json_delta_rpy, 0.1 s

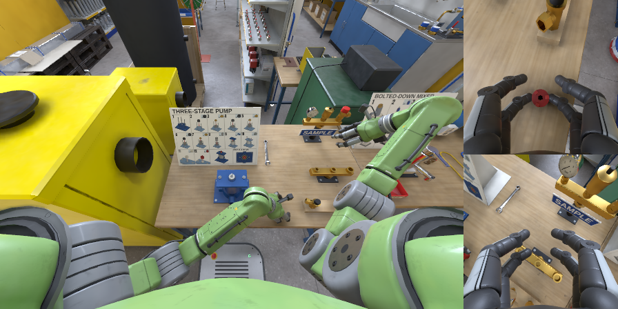R 533 -457 231, 41 29 -86, 58 -81 0, 33, tips 18 -25 147, 18 25 147, -18 24 147, -18 -24 146. L 299 -218 29, 15 -56 -82, -97 -26 -1, 44, tips 18 30 146, 18 -30 147, -18 -21 147, -18 20 147. Base. Head 0 55. Camera 105 -2 719, 57 0 -82, 0 -100 0

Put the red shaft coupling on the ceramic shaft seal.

{"right": {"grip": 0.27}, "left": {"position": {"x": 0.0, "y": 0.0, "z": 1.1}}}
